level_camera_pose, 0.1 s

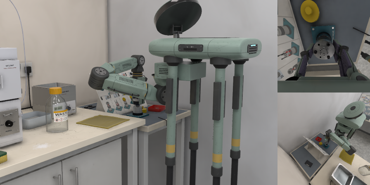R -8 379 1979, 0 100 0, 76 0 -65, 55. Base. Camera 477, 0 16 99, 100 0 0
R498595745500600500576500435055 B500500500

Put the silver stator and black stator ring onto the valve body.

R498594745500600500576500435046
